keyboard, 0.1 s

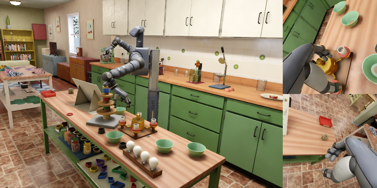R -372 221 2402, 0 100 0, -99 0 -12, 25, tips 15 27 125, 24 66 125, 6 67 125, -10 41 66, -22 39 59. L -121 455 1359, -1 100 0, -99 -1 13, 67, tips 15 -6 125, 24 -87 125, 6 -88 126, -10 -40 66, -22 -39 59. Base. Camera 663, 1 26 97, 100 -3 0

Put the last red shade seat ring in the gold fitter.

R> x1 L> a23 r5 w3 e3 x1
